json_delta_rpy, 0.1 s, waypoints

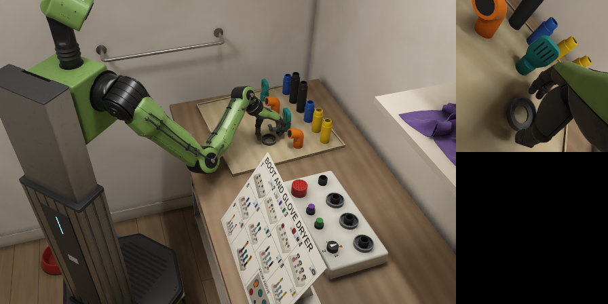R 537 -413 40, -13 -14 -98, 79 -61 -2, 66, tips 15 6 124, 24 88 126, 6 87 125, -10 40 66. Base. Camera -720 -998 1187, 63 39 -67, 51 -86 -2

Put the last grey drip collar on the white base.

{"arm": {"position": {"x": 0.7, "y": 0.4, "z": -7.0}, "rotation": {"roll": 0.0, "pitch": 0.0, "yaw": 0.6}, "grip": 0.64, "thumb": {"thumb_x": -0.1, "thumb_y": 3.1, "thumb_z": 0.0}, "index": {"index_x": 0.0, "index_y": -2.4, "index_z": 0.0}, "middle": {"middle_x": 0.0, "middle_y": -3.0, "middle_z": 0.0}, "ring": {"ring_x": 0.0, "ring_y": 0.0, "ring_z": 0.1}}, "base": {"forward": 0.1, "left": 0.0, "turn_left": 0.0}}
